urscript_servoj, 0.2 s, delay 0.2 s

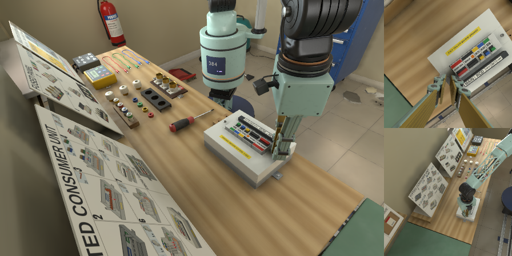R joints -30 51 72 0 57 -78, 859 471 92, 0 0 -100, -95 -30 0, 13. Torso joints 41. Base. Camera 1275 465 534, -63 -39 -67, -44 89 -10
servoj([-0.5160, 0.8847, 1.2549, 0.0030, 0.9974, -1.3585])
rq_move(236)
set_torso([0.041])
set_base([0.000, 0.000, 0.0000])

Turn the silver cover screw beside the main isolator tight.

servoj([-0.5156, 0.8764, 1.2734, 0.0004, 0.9894, -2.0138])
rq_move(245)
set_base([0.000, 0.000, -0.0001])
